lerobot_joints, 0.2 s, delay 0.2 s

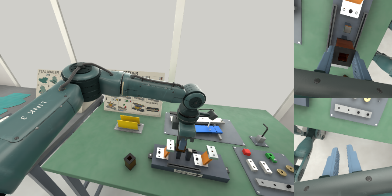R joints 107 89 -86 118 -79 108 6, 325 -409 232, -1 1 -100, 42 -91 -1, 18. L joints 102 4 -102 87 102 -79 -9, 428 -57 135, 2 -1 -100, -100 -1 -1, 36. Torso joints 381. Base. Head 11 31. Camera 118 18 512, 84 17 -52, 20 -98 0
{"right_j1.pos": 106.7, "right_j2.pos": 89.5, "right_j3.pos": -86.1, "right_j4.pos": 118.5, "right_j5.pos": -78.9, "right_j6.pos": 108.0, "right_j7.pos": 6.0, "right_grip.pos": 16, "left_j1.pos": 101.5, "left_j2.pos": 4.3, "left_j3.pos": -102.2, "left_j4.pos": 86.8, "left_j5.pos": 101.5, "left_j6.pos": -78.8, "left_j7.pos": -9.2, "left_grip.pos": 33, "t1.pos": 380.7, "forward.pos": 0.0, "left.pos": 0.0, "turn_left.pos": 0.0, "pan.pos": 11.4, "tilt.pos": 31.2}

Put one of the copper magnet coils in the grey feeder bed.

{"right_j1.pos": 106.7, "right_j2.pos": 89.5, "right_j3.pos": -86.1, "right_j4.pos": 118.5, "right_j5.pos": -79.0, "right_j6.pos": 108.0, "right_j7.pos": 6.0, "right_grip.pos": 16, "left_j1.pos": 100.5, "left_j2.pos": 4.1, "left_j3.pos": -102.8, "left_j4.pos": 86.6, "left_j5.pos": 100.8, "left_j6.pos": -78.3, "left_j7.pos": -9.2, "left_grip.pos": 23, "t1.pos": 380.8, "forward.pos": 0.1, "left.pos": 0.0, "turn_left.pos": 0.0, "pan.pos": 11.4, "tilt.pos": 31.2}
